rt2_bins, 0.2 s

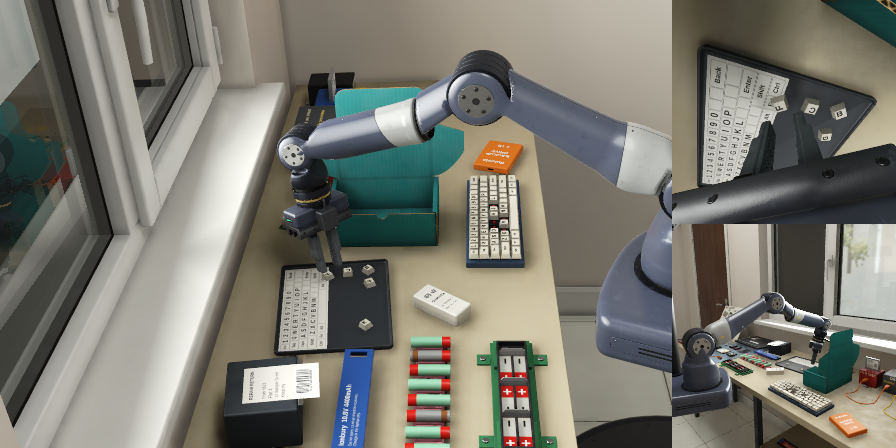R 649 166 43, -20 10 -97, -44 -90 0, 23. Base. Camera -133 1373 1057, 45 -71 -54, -87 -48 -9

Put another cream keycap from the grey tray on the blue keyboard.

0 129 128 125 126 128 129 202 128 128 128
